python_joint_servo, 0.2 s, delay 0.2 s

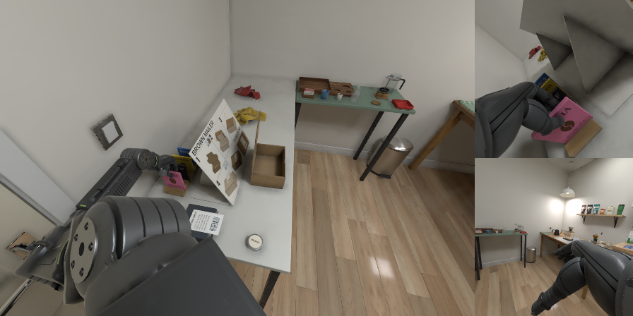R joints -35 43 33 131 69 -38 25, 416 -326 265, 42 55 -72, 91 -24 34, 81, tips 13 -10 103, 18 89 104, 3 90 105, -10 90 102, -24 88 86. L joints -43 33 58 97 60 -53 -11, 220 647 114, 4 2 -100, -86 -52 -5, 3, tips 14 -29 104, 22 -45 105, 3 -44 104, -11 -42 103, -23 -42 92. Torso joints 820. Base. Head 52 43. Camera 101 66 695, 45 58 -68, 79 -61 0
right.servo_j([-0.604, 0.751, 0.577, 2.288, 1.201, -0.671, 0.443])
right.gripper.move(0.081)
right.move_thumb(0.013, -0.010, 0.103)
right.move_index(0.018, 0.089, 0.104)
right.move_middle(0.003, 0.090, 0.105)
right.move_ring(-0.010, 0.090, 0.102)
right.move_little(-0.024, 0.088, 0.086)
left.servo_j([-0.758, 0.576, 1.010, 1.689, 1.041, -0.925, -0.193])
left.gripper.move(0.003)
left.move_thumb(0.014, -0.029, 0.104)
left.move_index(0.022, -0.045, 0.105)
left.move_middle(0.003, -0.044, 0.104)
left.move_ring(-0.011, -0.042, 0.103)
left.move_little(-0.023, -0.042, 0.092)
torso.move(0.820)
base.move(0.000, 0.000, 0.000)
head.move(0.909, 0.749)

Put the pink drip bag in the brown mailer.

right.servo_j([-0.604, 0.751, 0.578, 2.288, 1.202, -0.671, 0.442])
right.move_ring(-0.011, 0.090, 0.102)
left.servo_j([-0.822, 0.529, 1.174, 1.875, 1.073, -0.967, -0.156])
left.gripper.move(0.000)
left.move_thumb(0.016, -0.056, 0.091)
left.move_index(0.016, -0.028, 0.097)
left.move_middle(0.004, -0.038, 0.102)
left.move_ring(-0.010, -0.035, 0.099)
head.move(0.907, 0.749)
